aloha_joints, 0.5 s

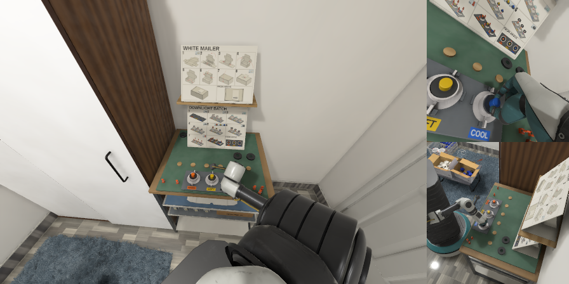R joints -20 34 110 -4 -76 74, 324 -454 68, 0 0 -100, 53 -85 0, 7, tips 15 31 124, 15 61 125, 7 45 63, -10 43 55, -22 42 51. Torso joints 444. Base. Head -43 42. Camera 51 -62 754, 54 -50 -67, -68 -73 0
[-0.341, 0.586, 1.925, -0.071, -1.318, 1.296, 0.07, 0.015, 0.031, 0.124, 0.015, 0.061, 0.125, 0.007, 0.045, 0.063, -0.010, 0.043, 0.055, -0.022, 0.042, 0.051, 0.444, 0.000, 0.000, 0.000, -0.749, 0.732]

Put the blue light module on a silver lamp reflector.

[-0.337, 0.574, 1.907, -0.080, -1.303, 1.290, 0.00, 0.017, 0.052, 0.117, 0.018, 0.041, 0.117, 0.007, 0.045, 0.063, -0.010, 0.044, 0.055, -0.022, 0.042, 0.051, 0.444, 0.000, 0.000, 0.000, -0.748, 0.732]
